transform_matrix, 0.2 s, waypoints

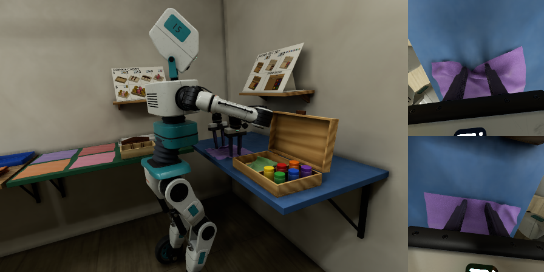R 368 -116 816, 0 9 -100, -99 15 1, 45. L 394 80 815, -2 -13 -99, 99 -15 0, 44. Base. Camera -398 -1081 1234, 49 84 -23, 85 -51 -8
right matrix: -0.148 -0.989 0.002 0.368 -0.985 0.148 0.087 -0.116 -0.087 0.011 -0.996 0.816; gripper: 0.045
left matrix: 0.147 0.989 -0.023 0.394 0.981 -0.149 -0.125 0.080 -0.127 -0.004 -0.992 0.815; gripper: 0.044
base: 0.000 0.000 0.000

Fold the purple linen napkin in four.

right matrix: -0.148 -0.989 0.001 0.368 -0.985 0.148 0.087 -0.116 -0.086 0.012 -0.996 0.814
left matrix: 0.147 0.989 -0.026 0.394 0.981 -0.149 -0.123 0.086 -0.126 -0.007 -0.992 0.812
